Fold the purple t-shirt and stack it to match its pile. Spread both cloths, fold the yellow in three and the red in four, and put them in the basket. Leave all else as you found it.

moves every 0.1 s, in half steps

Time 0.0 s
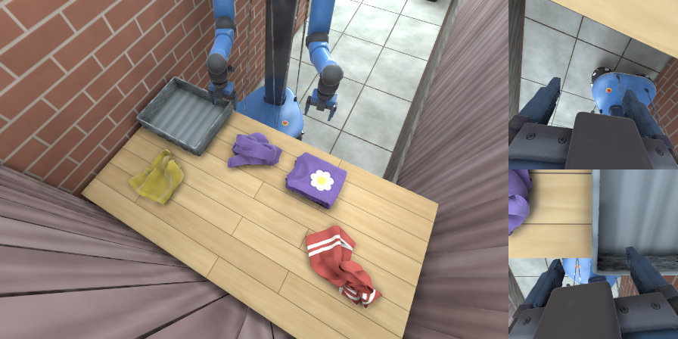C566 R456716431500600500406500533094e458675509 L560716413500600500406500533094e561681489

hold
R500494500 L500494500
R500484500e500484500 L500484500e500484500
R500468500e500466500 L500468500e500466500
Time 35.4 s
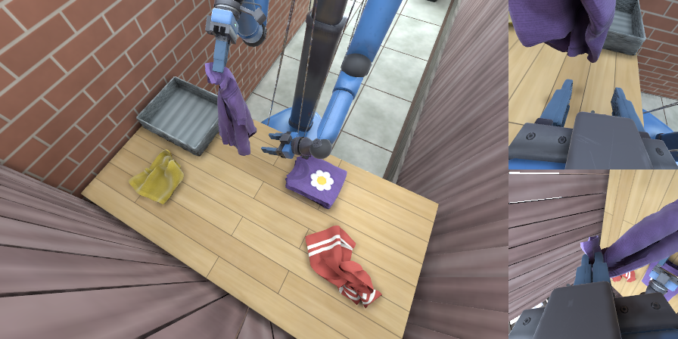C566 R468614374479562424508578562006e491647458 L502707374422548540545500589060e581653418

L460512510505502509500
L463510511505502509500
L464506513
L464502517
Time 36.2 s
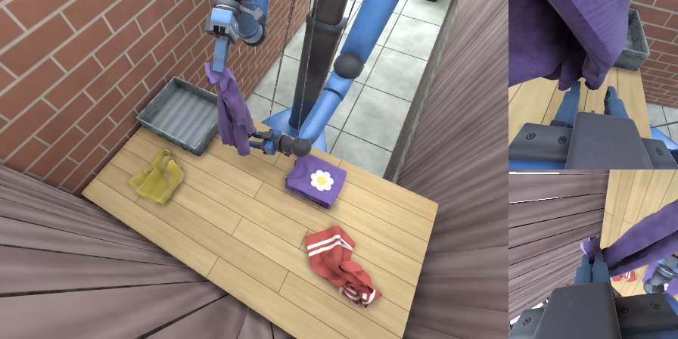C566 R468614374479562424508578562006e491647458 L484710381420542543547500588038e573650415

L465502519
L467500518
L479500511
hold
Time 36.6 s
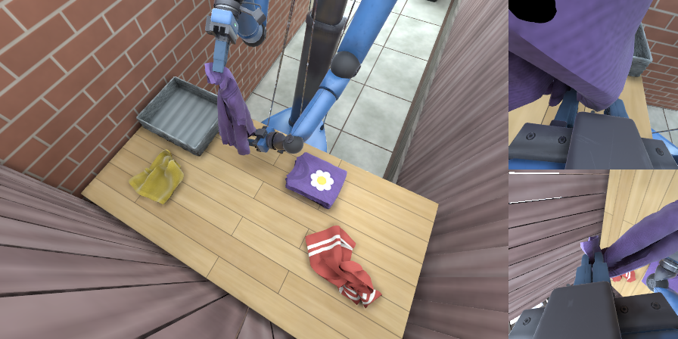C566 R468614374479562424508578562006e491647458 L478710384420542542547500588038e570649415

hold
hold
hold
hold
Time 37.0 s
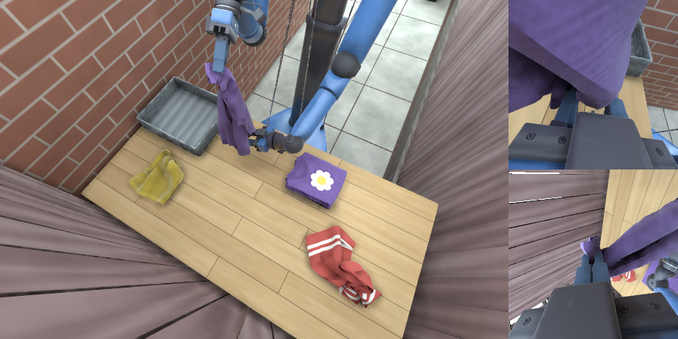C566 R468614374479562424508578562006e491647458 L478710384420542542547500588038e570649415

hold
hold
L501498502
hold
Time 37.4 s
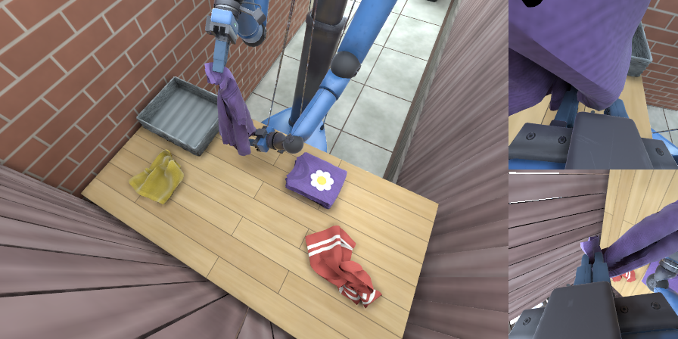C566 R468614374479562424508578562006e491647458 L478710385420542542547500588038e570649415

hold
hold
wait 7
L500500500500500500462
hold
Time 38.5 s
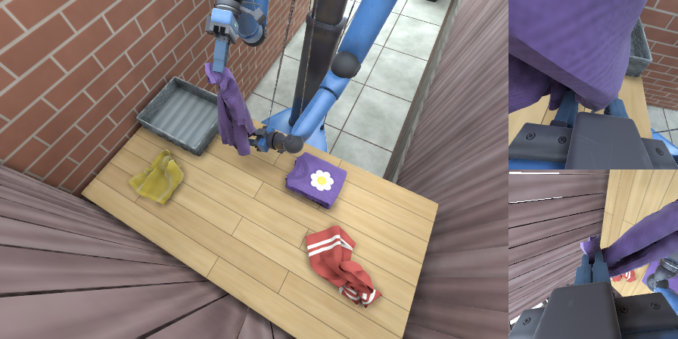C566 R468614374479562424508578562006e491647458 L478710385420542542547500588038e570649415

hold
hold
hold
hold
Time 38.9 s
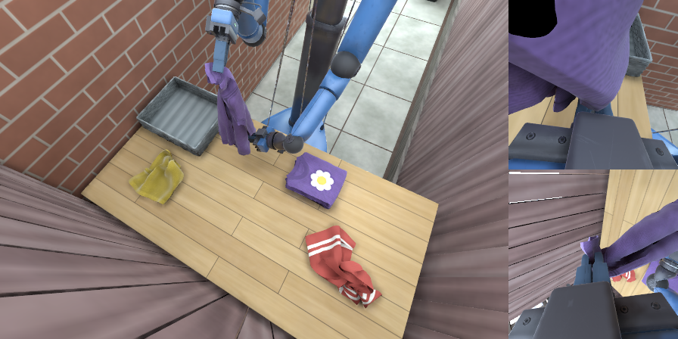C566 R468614374479562424508578562006e491647458 L478710385420542542547500588006e570649415

hold
hold
hold
hold
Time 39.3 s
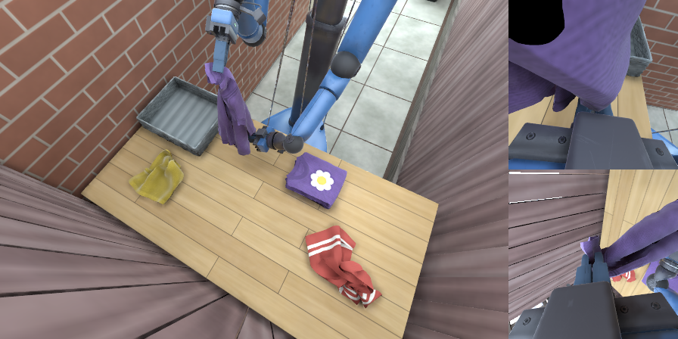C566 R468614374479562424508578562006e491647458 L478710385420542542547500588006e570649415

hold
R495500503500502500500 L520488487491496496500
R489502506499504498500 L539476472481494490500
R490502510499506498500 L548472467477492487500
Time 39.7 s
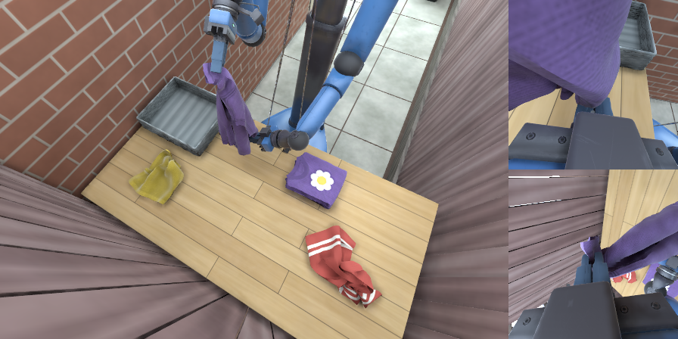C566 R466615374478562425510578561006e490647459 L484707380421550536544506589006e574652419

R490502510499506498500 L546470468477492487500
R487502509499504498500 L546470468477492487500
R486504508499504498500 L545472469478492489500
R486504508499506498500 L544472467480492488500
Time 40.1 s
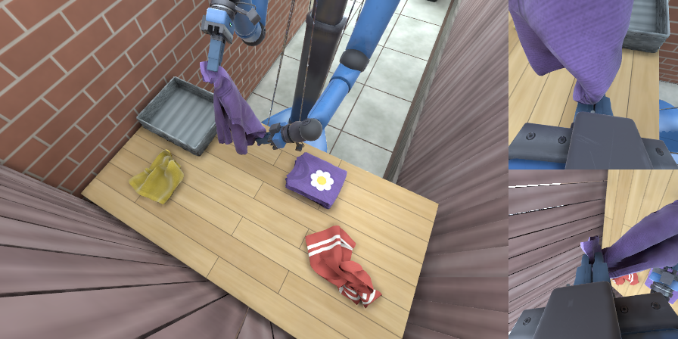C566 R464616376476562425513579561006e490648460 L493701374424561523540516590006e582655427

R486504508499506498500 L545470466479494486500
R487504509499504498500 L543460466477494487500
R485504510499504498500 L538450466475492488500
R483504511499504498500 L537444467475492486500
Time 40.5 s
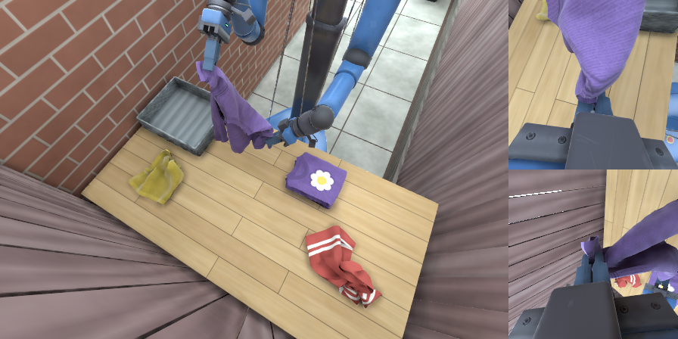C566 R460617378474562426517579560006e489648462 L503691365430572505537530588006e585656430

R483504511499504498500 L537444467476494486500
R483504511499504498500 L537444464477494487500
R483506511498506496500 L537444464477494487500
R483506511 L537444464477492487500
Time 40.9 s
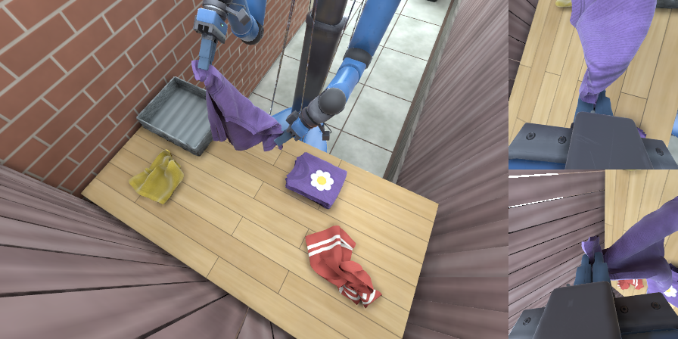C566 R457618381472562426520579558006e488649464 L512678358438578488536541583006e586656431

R485504510499504498500 L536442465475492488500
R485504510499506498500 L528440471478494489500
R483504511499506498500 L522438477480494493500
R483504511501504497500 L517438482481494494500
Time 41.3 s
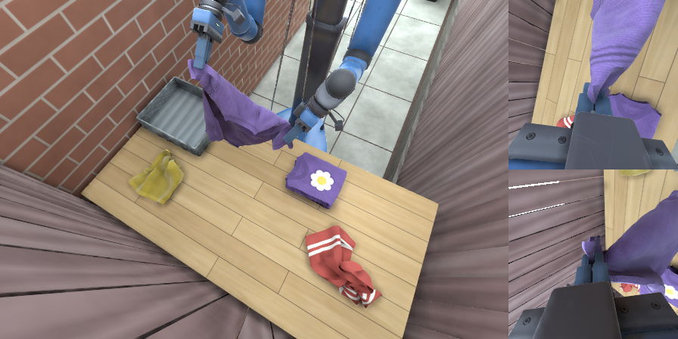C566 R454619383471561427523579557005e487650466 L517667352444579474536551578006e585656429

R483504511501504497500 L516438480484494495500
R483506511499506498500 L516438480484494495500
R483506511 L516438480483494493500
R483504511499504498500 L517438482481494494500
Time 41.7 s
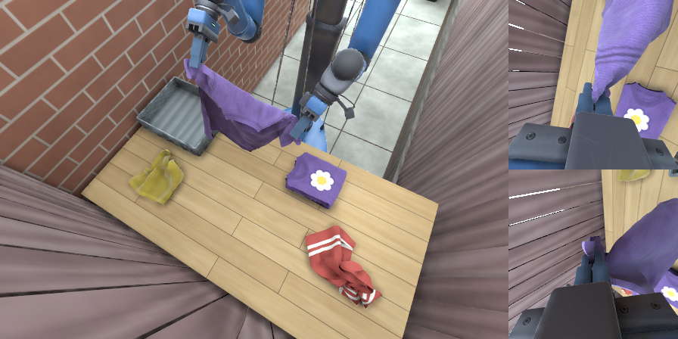C566 R449621386469562428526579556005e486651468 L521651347450576460534560572006e583655426

R483504511499506498500 L517436482481494494500
R485506510499506498500 L512436484482494496500
R487506509498506496500 L507436487482494501500
R489506508498506496500 L507436487480494502500
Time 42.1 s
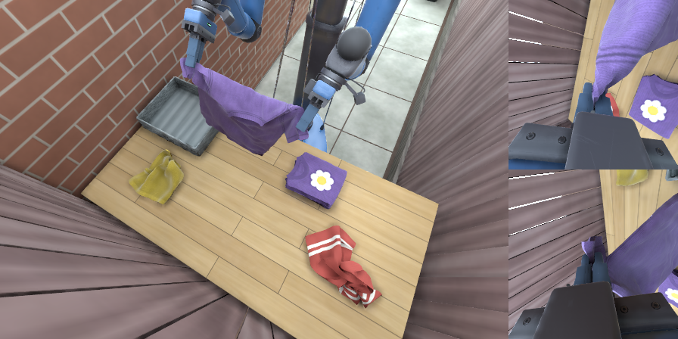C566 R446622388467562428531579554005e486651470 L524637344453571447532570564006e580654422

R489508508498506496500 L507436487480496502500
R487508509499506498500 L505436488480496502500
R488506507499506498500 L505440488483496502500
R493502504 L503462494489496501500
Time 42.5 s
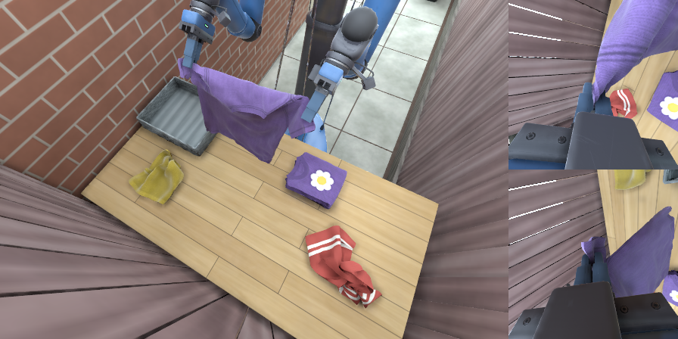C566 R444623389466562429534578552005e486652472 L525625341454563438530577556006e577652418

hold
hold
hold
hold
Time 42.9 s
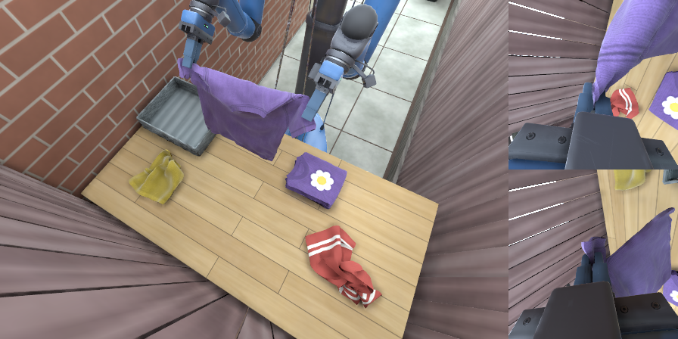C566 R444624389465562429534578552005e486652472 L525624341454562436529578555006e577652418

hold
L500498500
hold
hold
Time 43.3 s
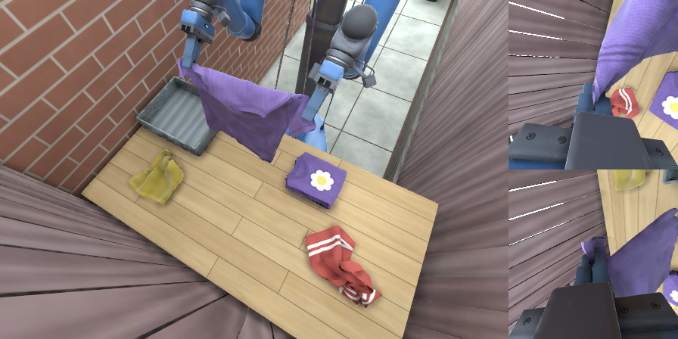C566 R444624389465562429534578552005e486652472 L525624341454562436529578555006e577652418

hold
hold
hold
hold
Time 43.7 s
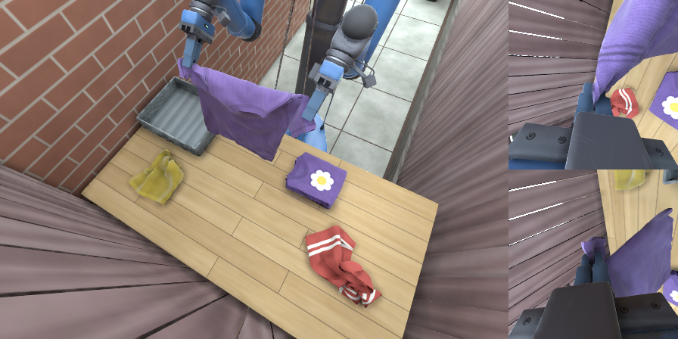C566 R444624389465562429534578552005e486652472 L525624341454562436529578555006e577652418

hold
hold
hold
hold
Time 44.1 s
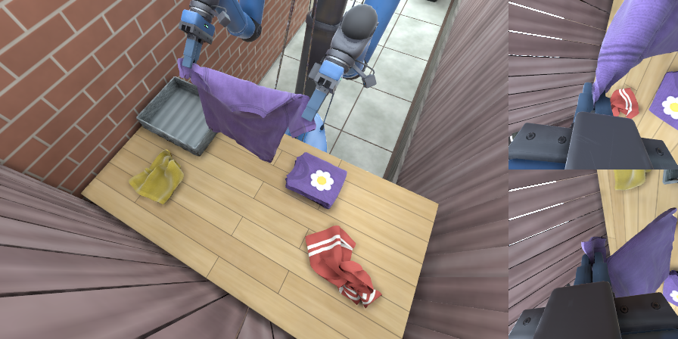C566 R444624389465562429534578552005e486652472 L525624341454562436529578555006e577652418

hold
hold
hold
hold
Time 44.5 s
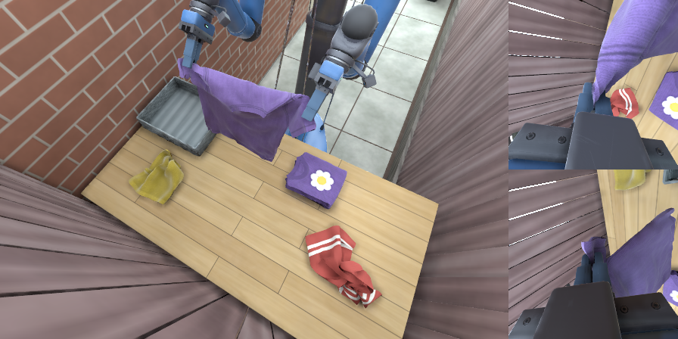C566 R444624389465562429534578552005e486652472 L525624341454562436529578555006e577652418

hold
hold
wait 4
L500500500
R500506500e500506500 L500506500e501508502
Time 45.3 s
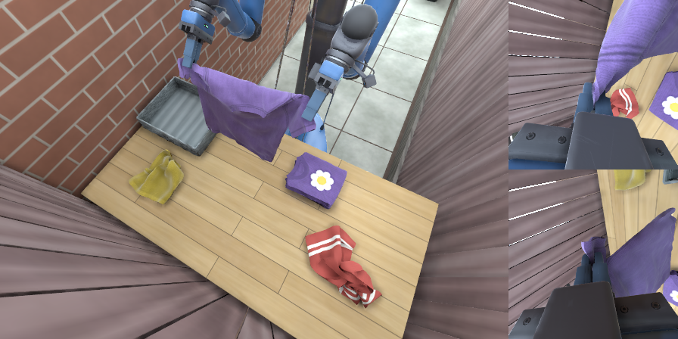C566 R444624389465562429534578552005e486652472 L525624341454562436529578555006e577652418

R500518500e500518500 L500518500e501518502
R501530502e500532500 L501530502e500532500
R500542500e501540502 L500542500e502542504
R500552500e503546510 L500552500e507546508
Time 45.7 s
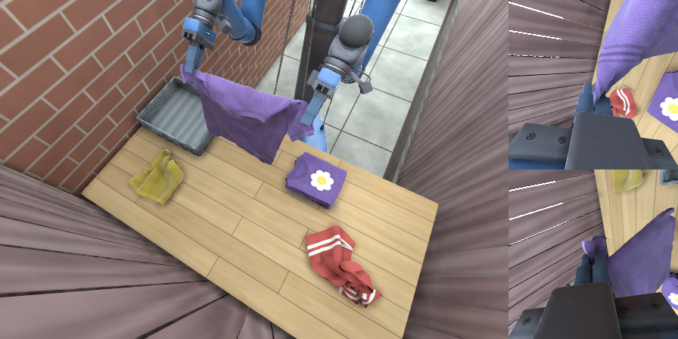C566 R444629389465562429534578552005e486658473 L525629341454562436529578555006e577658419

R498550501e502544508 L500550500e507544508
R499542503e501542502 L501542502e502542504
R501538502e499540498 L501536502e500540500
R500538500e499540498 L500536500e499540498
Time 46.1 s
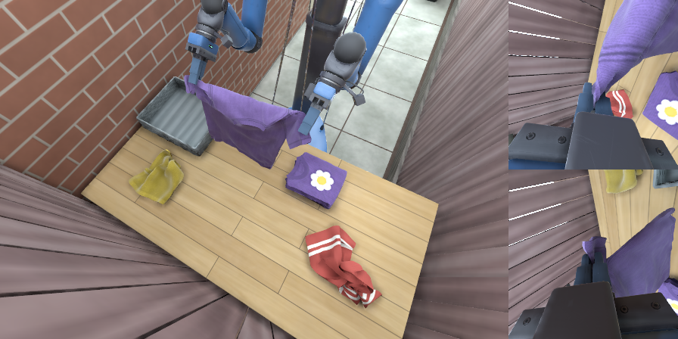C566 R443641389465562429534578552005e487668474 L525641341454562436529578555006e578668420

R500536500e499540498 L500538500e499540498
R500536500e498540496 L500538500e500540500
R500538500e499540498 L500538500e500540500
R500538500e499540498 L500538500e500540500
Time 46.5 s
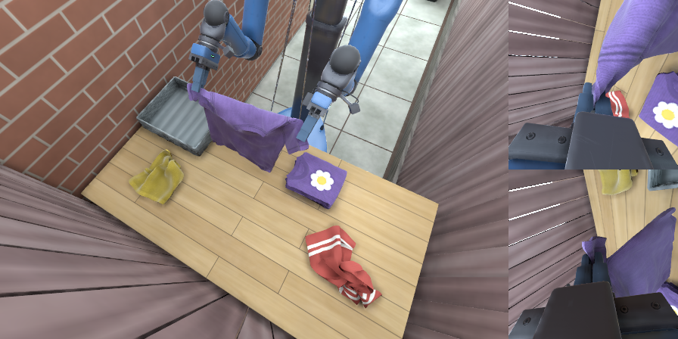C566 R443649389465562429534578552005e487677473 L525650341454562436529578555006e578677419

R501540502e500540500 L500538500e500540500
R501538502e499540498 L503536501e500540500
R500530500e495538491 L503530501e496538493
R500516500e494526489 L500518500e495526491
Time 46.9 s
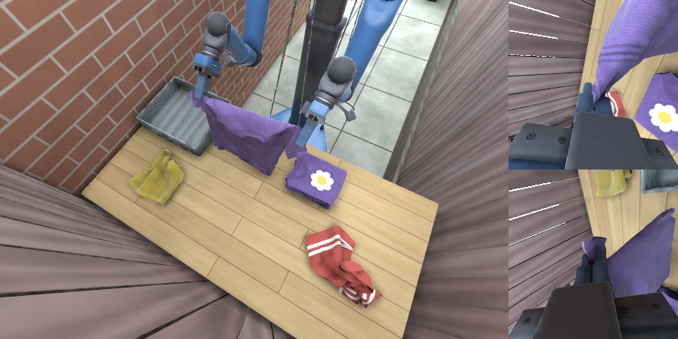C566 R443657389465562429534578552005e486685473 L525657341454562436529578555006e577685419

hold
hold
hold
hold
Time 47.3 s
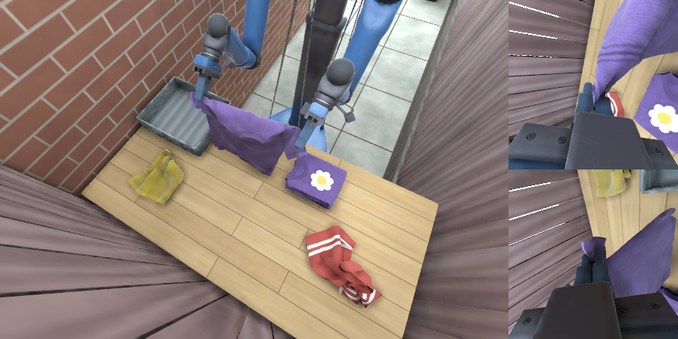C566 R443658389465562429534578552005e486687472 L525658341454562436529578555006e577686418

hold
L500500500
R502502504 L503498505
R509508513503500496500 L509494513502500499500
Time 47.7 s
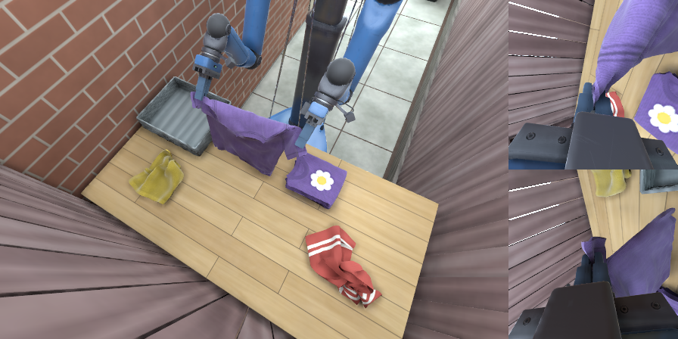C566 R443658389465562429534578552005e486687472 L525658341454562436529578555006e577686418

R514512522504500495500 L516490521504500498500
R514514526505500497500 L517490523505500497500
R513514525505500497500 L515490524504500495500
R512514523505500497500 L515490524504500495500
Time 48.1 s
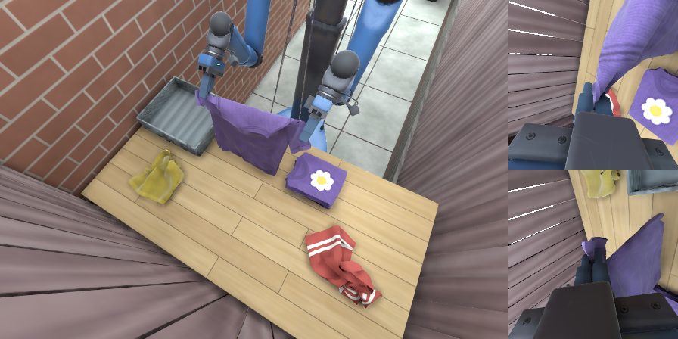C566 R447661394467565432536575555005e488688476 L528656346456565438531576558006e577686417

R510510519505500497500 L512492518
L507496508502500499500
R503502501
hold
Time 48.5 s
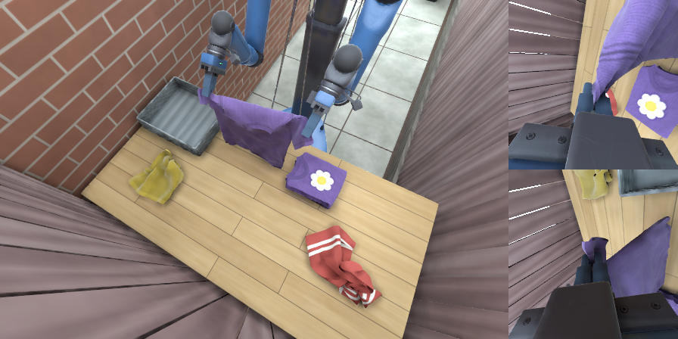C566 R448663397468567433537574556005e489688477 L530655348457567439532574559006e576686417

R500500500
hold
hold
hold
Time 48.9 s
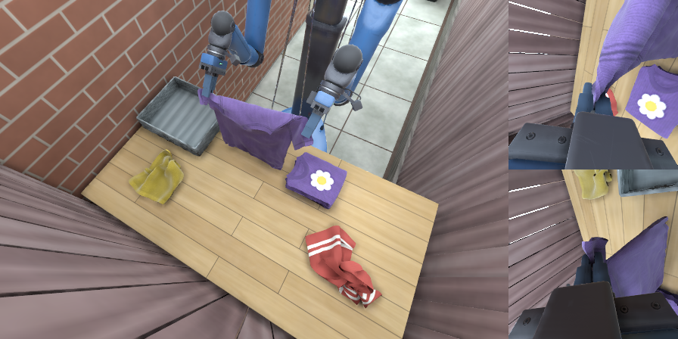C566 R448663397468567433537574556005e489688477 L530655348457567439532574559006e576686417

hold
hold
hold
hold
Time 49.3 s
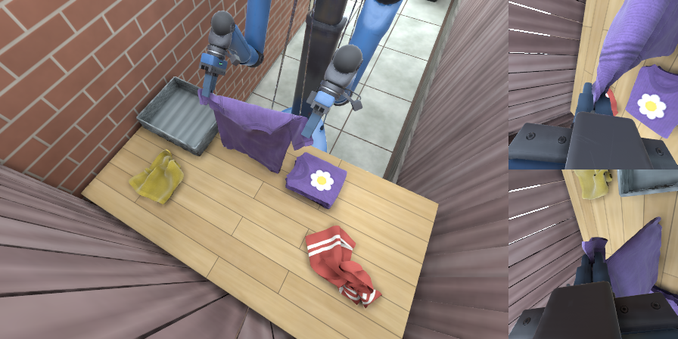C566 R448663397468567433537574556005e489688477 L530655348457567439532574559006e576686417

hold
hold
hold
hold
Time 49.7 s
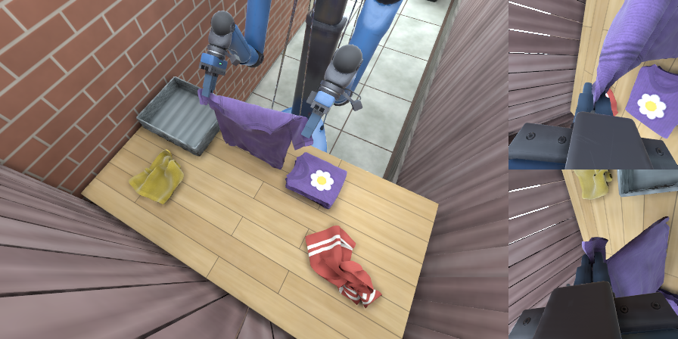C566 R448663397468567433537574556005e489688477 L530655348457567439532574559006e576686417

R491514487 L493514483502500499500
R483528473503500501500 L485528467503500496500
R480534468505502502500 L482534462503500496500
R480534468507502501500 L482534462503500496500
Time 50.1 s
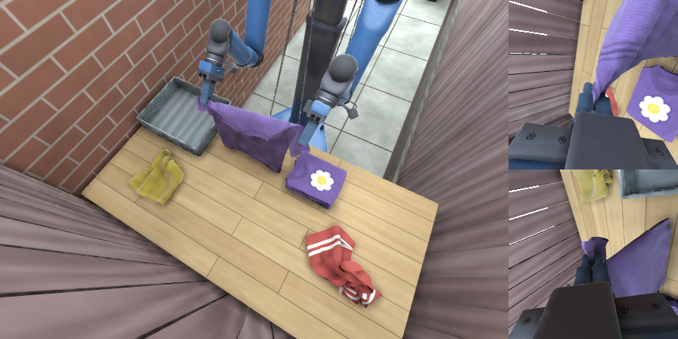C566 R445668392468569435537573558005e489688476 L527660343458569441533573560006e576686416

R479534470 L485532463502498495500
R479532470504500500500 L483532464502498495500
R482536471508502498500 L481538465504500495500
R483540473510502497500 L481544465506500494500
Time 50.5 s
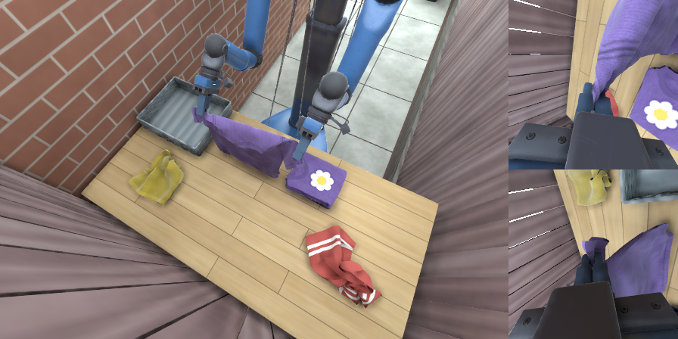C566 R441676385468572439538569561005e487687473 L523668334461572442536570562006e575685414

R482540471510500497500 L480546463507498492500
R482542471510500497500 L478548464507498492500
R485542472510502497500 L478546464508500493500
R485540472512502496500 L479546466510500493500
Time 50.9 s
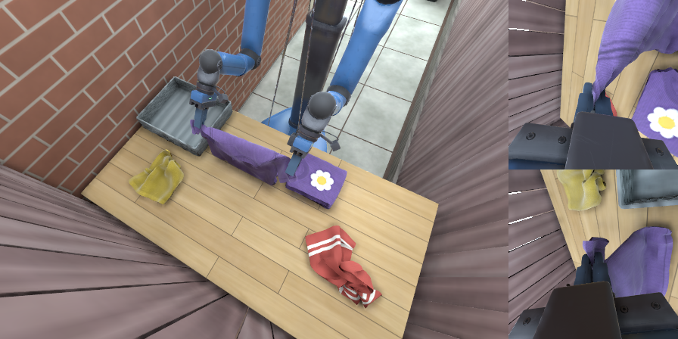C566 R437685379469577445541563566005e485685469 L518679326466577446539563567006e572683411

R483540473512500496500 L481546465510500493500
R483540473512500496500 L481546465508500493500
R487540475512500496500 L483548468510500493500
R489540479512500493500 L484554475511500492500
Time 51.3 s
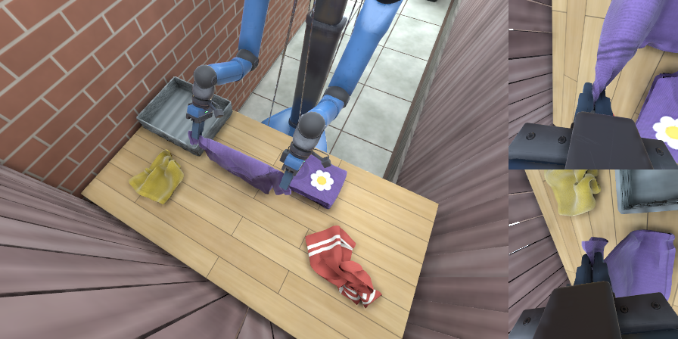C566 R433693373471582451542557571005e482683464 L515688319470582451542557570006e569679406

R490540481511500492500 L485556476511500492500
R489540483512500493500 L487554475512500493500
R489540483512500493500 L487554475514500492500
R491536482512500493500 L487550475512500493500
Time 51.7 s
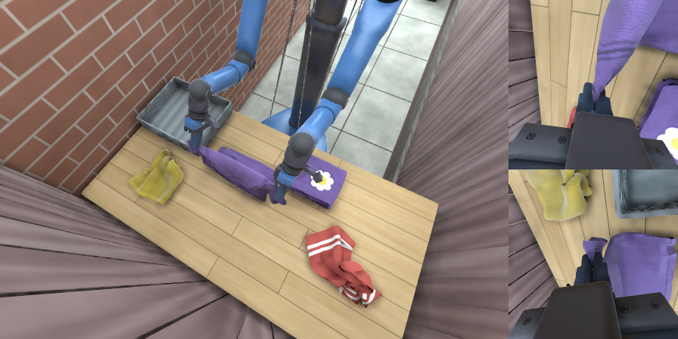C566 R430704368477589460546546576005e479679458 L511702313476589461546546576006e565675400

R494522489 L491530487507500496500
R499506498502500499500
hold
hold
